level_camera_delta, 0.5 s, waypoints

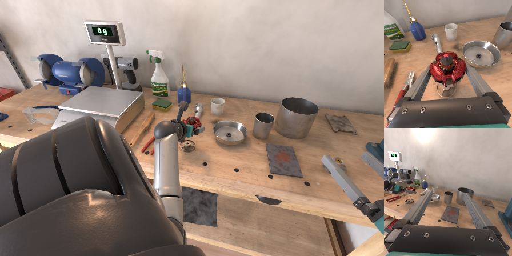R 328 293 274, -10 -2 100, 100 0 10, 80. L 0 449 602, 32 50 80, 93 0 -37, 78. Camera 551, 0 61 80, 100 0 0

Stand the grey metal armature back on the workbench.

R500500499500500500500 L483538496500499500490
